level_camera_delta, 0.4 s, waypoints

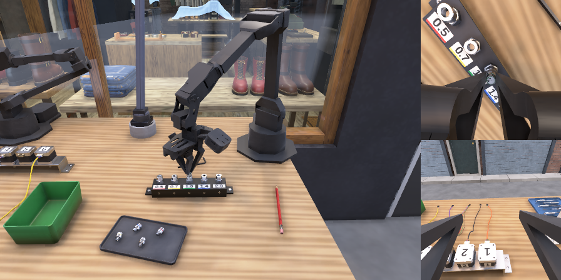R -773 266 706, 0 28 -96, -100 -4 -1, 66. L -53 410 575, 0 100 0, 59 0 81, 11. Camera 476, 0 48 88, 100 -1 0

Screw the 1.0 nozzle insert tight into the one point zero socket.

R500500500500500500500 L499500499500598500496
